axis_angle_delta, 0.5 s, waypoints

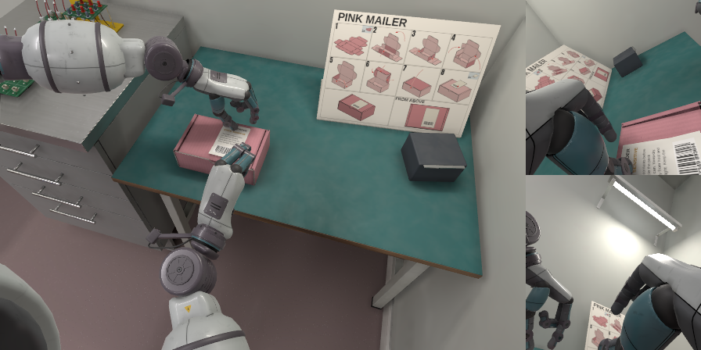R 516 -234 172, 91 -12 -41, 37 -22 90, 23, tips 21 28 153, 22 88 154, 9 54 93. L 708 -183 97, 7 -24 -97, -29 92 -25, 16, tips 29 -32 153, 23 -84 155, 9 -54 93. Base. Camera 103 -372 740, 56 12 -82, 21 -98 0

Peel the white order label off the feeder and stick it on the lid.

right position: 0.1 0.0 -0.1; rotation: 0.20 0.82 0.54 0.1; gripper: 2.3; thumb: 0.0 0.0 0.0; index: -0.1 0.0 0.0; middle: 0.0 0.0 0.0
left position: 1.5 0.0 -0.6; rotation: -0.57 -0.82 0.01 0.6; gripper: 1.8; thumb: -1.4 0.2 0.0; index: 0.0 0.0 0.0; middle: 0.0 0.0 0.0
base: 0.0 0.0 0.0
